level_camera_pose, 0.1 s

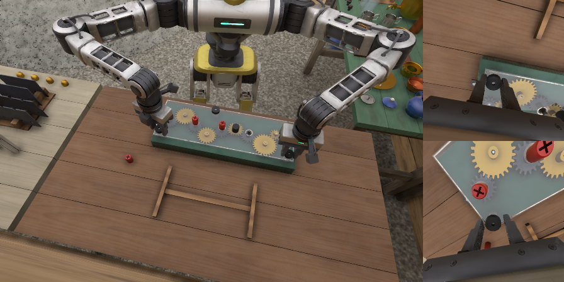R -161 634 424, 0 100 0, 85 0 -52, 40. L 266 635 337, 0 100 0, -97 0 23, 28. Base. Camera 1559, 2 86 51, 100 -2 0
R460659356500600500585500448040 L566659334500600500403500523028 B500500500

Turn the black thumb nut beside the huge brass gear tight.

R460659356500600500600500495040 L566659335500600500418500557000
